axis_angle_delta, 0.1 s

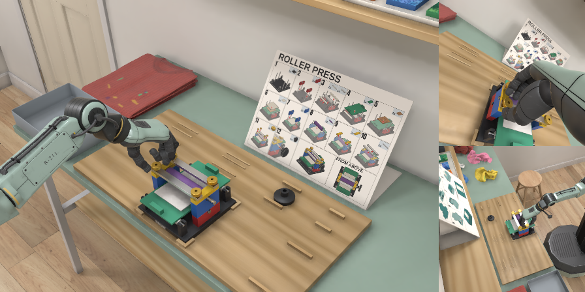R 524 149 156, 10 1 -100, 99 5 10, 28, tips 19 32 149, 31 79 150, 8 80 150, -13 48 80. Base. Camera 174 -765 965, 40 67 -62, 84 -54 -4

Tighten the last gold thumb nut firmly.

position: 0.0 0.0 -0.7; rotation: -0.50 0.17 -0.85 0.1; gripper: 2.8; thumb: 0.0 0.0 0.0; index: 0.1 0.0 0.0; middle: 0.0 0.1 0.0; ring: 0.0 0.0 0.0
